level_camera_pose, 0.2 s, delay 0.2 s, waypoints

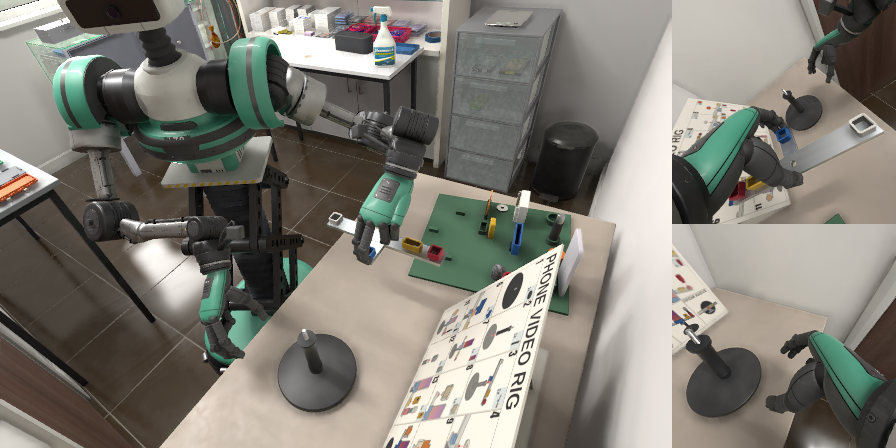R -248 639 403, 52 82 -25, -43 0 -90, 72, tips 15 3 124, 24 90 126, 6 91 125, -10 40 66, -21 39 60. L 12 523 508, -5 100 -2, 57 4 82, 73, tips 15 -2 125, 24 -90 126, 6 -90 126, -10 -43 56, -22 -41 51. Base. Camera 721, -8 68 73, 99 12 0
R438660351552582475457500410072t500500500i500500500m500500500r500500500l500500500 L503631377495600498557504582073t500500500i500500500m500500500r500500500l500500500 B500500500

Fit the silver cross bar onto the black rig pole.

R438660351552582476457501410073m501500500l501500499 L493626369493600498579507560058t501479500i499511500m500510499r500501500
